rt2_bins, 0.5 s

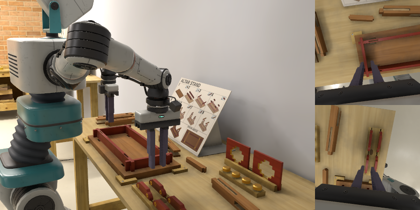R 249 -411 107, 0 0 -100, -99 12 0, 25. L 341 125 105, 0 0 -100, -12 -99 0, 25. Base. Camera -246 -1159 494, 54 81 -22, 84 -55 1

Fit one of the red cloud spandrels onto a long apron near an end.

0 131 130 112 128 128 130 199 128 128 128 128 128 128 205 128 128 128
